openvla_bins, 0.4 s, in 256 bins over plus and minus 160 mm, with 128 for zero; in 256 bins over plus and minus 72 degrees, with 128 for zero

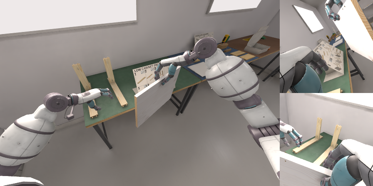R 125 -70 579, -27 82 51, -71 -53 47, 12, tips 21 45 153, 34 78 154, 9 77 154. L -231 61 659, 31 42 85, -67 74 -12, 85, tips 21 -5 153, 34 -111 155, 9 -111 154. Base. Head 2 46. Camera 1537, 0 -70 -72

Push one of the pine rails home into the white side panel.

128 128 128 128 128 128 0 128 128 128 128 128 128 128 128 128 128 128 128 128 128 128 183 128 128 128 128 128 128 128 128 128 123 185 124 128 128
